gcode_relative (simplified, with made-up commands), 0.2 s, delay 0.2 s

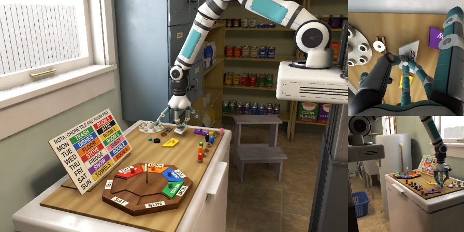R 589 -68 58, 0 0 -100, -60 80 0, 8, tips 0 -12 146, 106 -35 135, 7 9 147, -8 10 146, -105 -34 136. Base. Camera 162 1226 568, 31 -89 -32, -94 -33 -1

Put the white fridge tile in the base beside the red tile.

G91 G1 X3.8 Y47.9 Z10.9 A-0.1 B-0.1 C-13.9 S0.0
M100 (thumb) 0.0 1.0 -0.7
M100 (middle) -1.3 -1.0 -0.3
